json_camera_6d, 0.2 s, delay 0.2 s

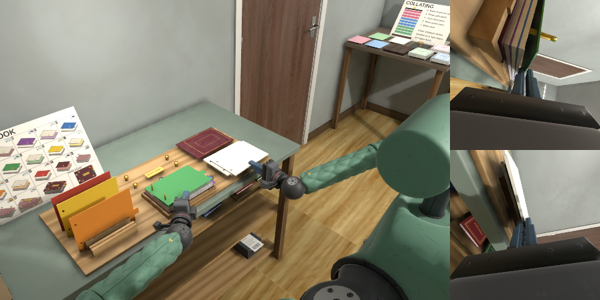R 110 59 1492, -70 -40 60, -1 -83 -56, 4. L -138 162 1302, 2 -52 85, -6 -85 -52, 5. Base. Camera 1733, -1 -83 -56
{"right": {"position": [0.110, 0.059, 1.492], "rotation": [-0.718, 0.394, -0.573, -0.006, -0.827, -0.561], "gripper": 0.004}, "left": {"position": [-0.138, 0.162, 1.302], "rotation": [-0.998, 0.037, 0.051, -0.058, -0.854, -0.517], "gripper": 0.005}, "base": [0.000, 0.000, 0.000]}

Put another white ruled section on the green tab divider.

{"right": {"position": [0.109, 0.057, 1.490], "rotation": [-0.718, 0.396, -0.573, -0.007, -0.827, -0.562], "gripper": 0.000}, "left": {"position": [-0.107, 0.160, 1.299], "rotation": [-0.998, 0.041, 0.043, -0.057, -0.855, -0.516], "gripper": 0.008}, "base": [0.000, 0.000, 0.000]}
